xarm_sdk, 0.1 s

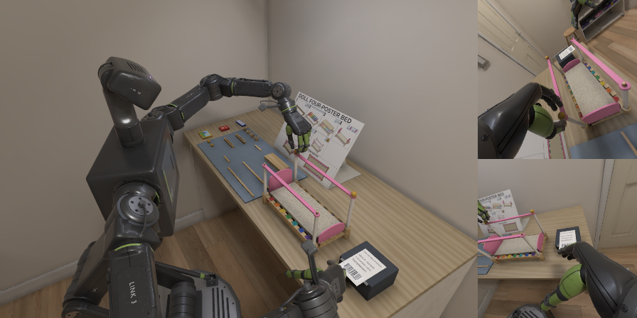R 448 -287 180, -25 71 -66, 97 18 -18, 96, tips 15 -12 123, 21 106 124, 4 106 125, -13 107 122, -28 104 102. L 539 208 215, 2 -3 -100, -45 89 -4, 25, tips 15 -27 124, 24 -67 125, 6 -67 125, -10 -41 64, -22 -40 57. Base. Camera 271 -718 839, 4 82 -57, 99 -10 -7
right.set_servo_cartesian([448.3, -286.6, 179.9, -165.0, -47.1, 89.7])
right.set_gripper_position(850)
right.move_thumb(15.0, -12.0, 123.1)
right.move_index(21.1, 105.6, 124.2)
right.move_middle(4.0, 106.3, 125.3)
right.move_ring(-12.5, 106.7, 121.6)
right.move_little(-28.1, 104.4, 102.2)
left.set_servo_cartesian([539.4, 207.7, 214.8, -177.8, 0.4, -152.9])
left.set_gripper_position(219)
left.move_thumb(14.9, -27.2, 123.9)
left.move_index(23.6, -66.7, 125.1)
left.move_middle(5.9, -67.1, 125.2)
left.move_ring(-10.2, -41.0, 63.9)
left.move_little(-22.0, -39.8, 57.1)
base.move(0.0, 0.0, 0.0)

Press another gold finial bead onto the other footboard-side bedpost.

left.set_servo_cartesian([539.5, 207.8, 214.8, -177.8, 0.4, -152.9])
left.set_gripper_position(217)
left.move_thumb(14.9, -27.0, 123.9)
left.move_index(23.5, -66.4, 124.8)
left.move_middle(5.9, -67.6, 125.2)
left.move_ring(-10.2, -41.0, 65.9)
left.move_little(-21.0, -39.9, 58.7)
base.move(0.0, -0.1, 0.0)
